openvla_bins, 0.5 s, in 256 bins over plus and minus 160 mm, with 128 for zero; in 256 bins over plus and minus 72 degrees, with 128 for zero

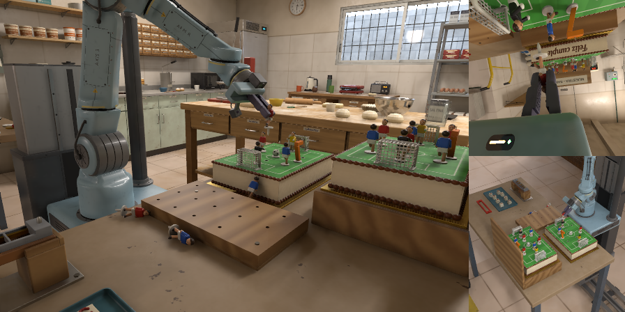R 83 -106 736, 56 77 -32, 65 -17 74, 9. Base. Camera 286, 1 -96 -27

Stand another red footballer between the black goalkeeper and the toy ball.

127 166 156 129 128 126 0 128 128 128
